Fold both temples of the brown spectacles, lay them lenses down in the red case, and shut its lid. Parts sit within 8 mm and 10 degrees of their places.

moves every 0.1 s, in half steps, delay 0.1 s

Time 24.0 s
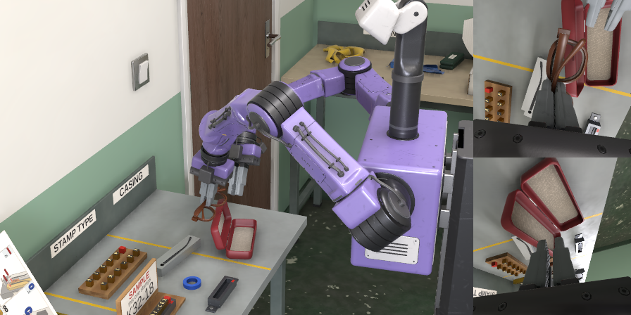C526 R498745703484583447591491459010e582685766 L479739685485598515592519465006e516647608

R614586486511478516490 L604566540481464477500e484568551
R598576486509480514500 L589560535485470481500e479566539
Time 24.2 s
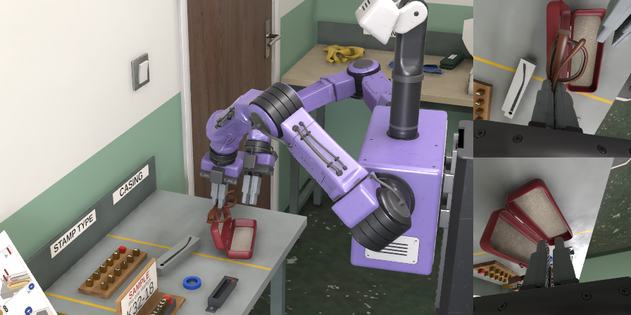C526 R507752702484584449593496464010e589687767 L487743688491599508596511474006e517650613

R580560489506484512500 L569546525489476486500e481556527
R552540492 L543526514
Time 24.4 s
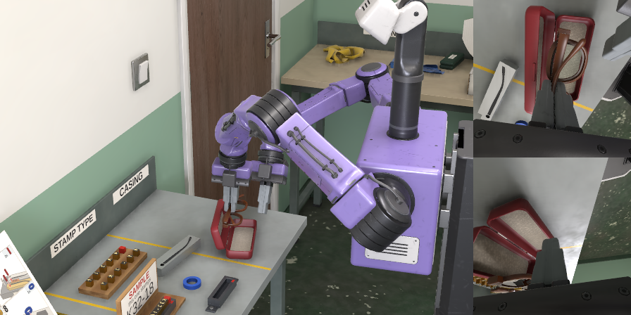C526 R515758701483585450595501469000e595690768 L494748691496600503598504482006e515656617

R528520495502494504500 L522514507498492496500
hold
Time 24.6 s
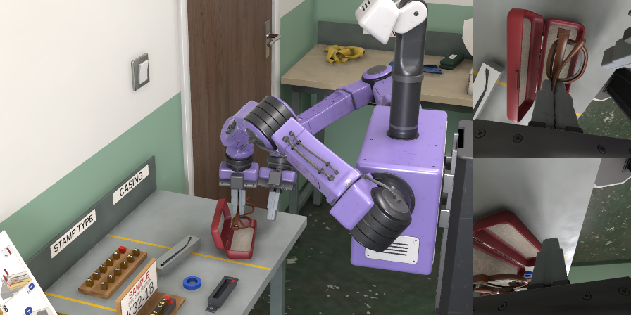C526 R520762700482585450596504473000e600692768 L498751692499600500599501488006e514659618

L502502500
hold
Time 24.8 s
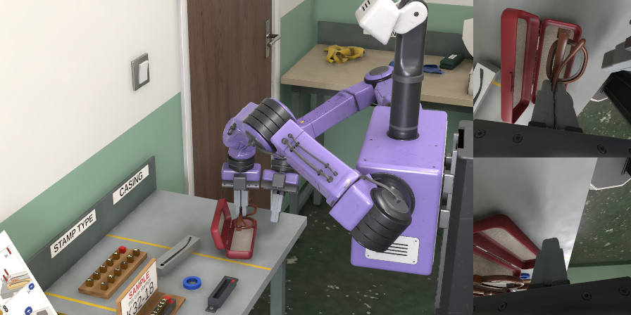C526 R521763700482585450596505474000e601692768 L500752693499600500599501489006e514660618

hold
R500500500502494506500
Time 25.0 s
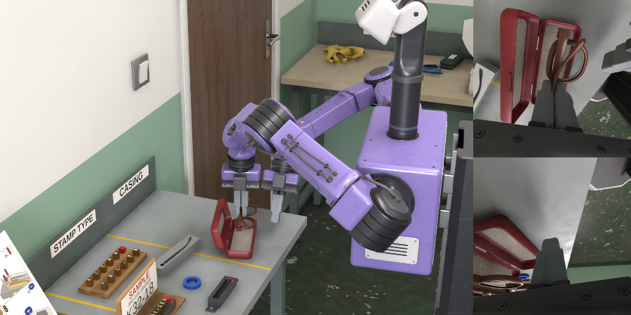C526 R521763700482585450596505474000e601692768 L499752693499600500599501489006e514660618

R498500500504488512500
R498500500507478522500
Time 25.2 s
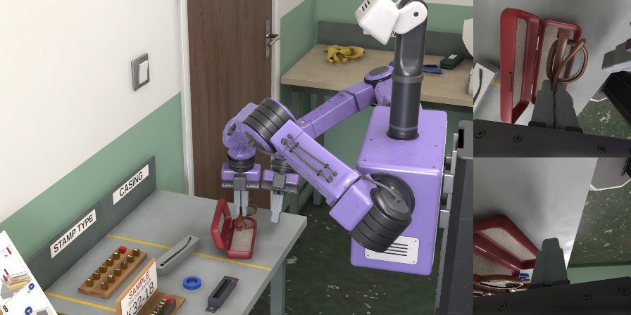C526 R521763700482585451597506475000e601692768 L499752693499600500599501489006e514660618

R498498502509472528500
R498498502509466534500
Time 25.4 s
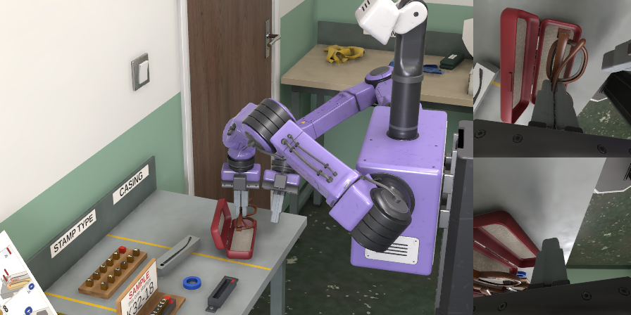C526 R521763700480585451597512481000e601692768 L499752693499600500599501489006e514660618

R498496500509464536500
R498496500509464538500
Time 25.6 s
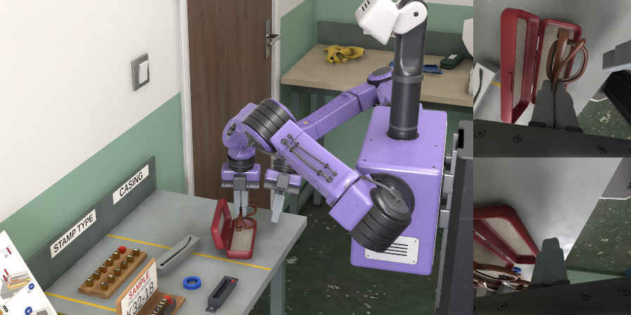C526 R521763700477584451597521490000e603693768 L499752693499600500599501489006e514660618

R498496500509464538500
R498496500511464538500
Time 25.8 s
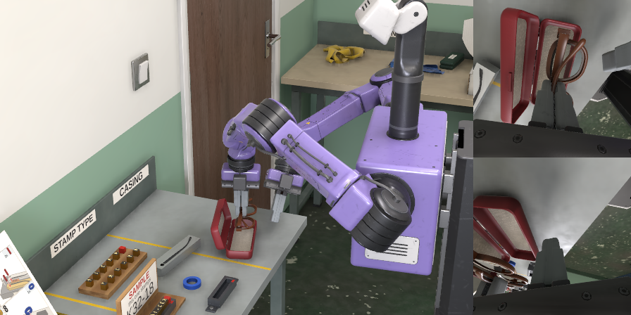C526 R521763700474583451595530500000e605693768 L499752693499600500599501489006e514660618

R498496500511462540500 L500502500
R500496498511462538500 L496512500e488516498
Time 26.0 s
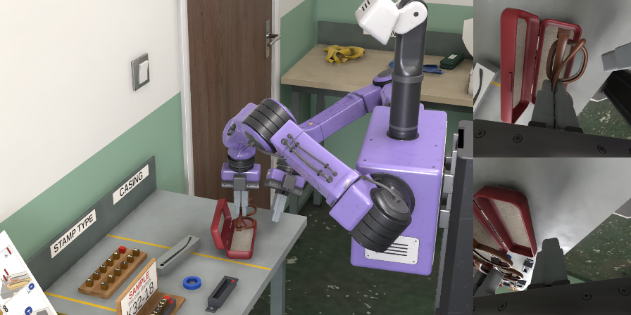C526 R521762700470582451592539509000e607694767 L499752693499600500599501489006e514660618

R500496498511462538500 L492528500e482528499
R500496498511462538500 L486550501e478542503
